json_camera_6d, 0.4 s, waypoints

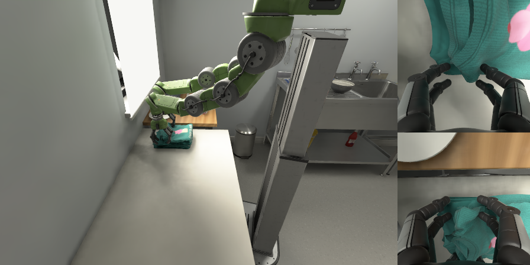R -214 -50 1302, 8 85 53, 100 -6 -5, 50, tips 18 -33 147, 18 33 146, -18 38 146, -18 -33 146. L -215 47 1146, 8 84 53, 100 -7 -5, 55, tips 19 38 146, 18 -33 147, -18 -33 147, -18 33 147. Base. Camera 711, 1 -85 -53
{"right": {"position": [-0.214, -0.050, 1.302], "rotation": [0.013, -0.528, 0.849, 0.997, -0.059, -0.053], "gripper": 0.050, "thumb": [0.018, -0.033, 0.147], "index": [0.018, 0.033, 0.146], "middle": [-0.018, 0.038, 0.146], "ring": [-0.018, -0.033, 0.146]}, "left": {"position": [-0.215, 0.047, 1.146], "rotation": [0.006, -0.533, 0.846, 0.997, -0.065, -0.048], "gripper": 0.055, "thumb": [0.019, 0.038, 0.146], "index": [0.018, -0.033, 0.147], "middle": [-0.018, -0.033, 0.147], "ring": [-0.018, 0.033, 0.147]}, "base": [0.000, 0.000, 0.000]}

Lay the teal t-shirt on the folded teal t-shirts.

{"right": {"position": [-0.220, -0.050, 1.302], "rotation": [0.013, -0.529, 0.849, 0.997, -0.053, -0.049], "gripper": 0.064, "thumb": [0.018, -0.042, 0.147], "index": [0.018, 0.041, 0.146], "middle": [-0.018, 0.049, 0.146], "ring": [-0.018, -0.041, 0.146]}, "left": {"position": [-0.221, 0.047, 1.146], "rotation": [0.005, -0.528, 0.849, 0.998, -0.054, -0.040], "gripper": 0.072, "thumb": [0.019, 0.048, 0.146], "index": [0.018, -0.042, 0.147], "middle": [-0.018, -0.042, 0.147], "ring": [-0.018, 0.042, 0.147]}, "base": [0.000, 0.000, 0.000]}
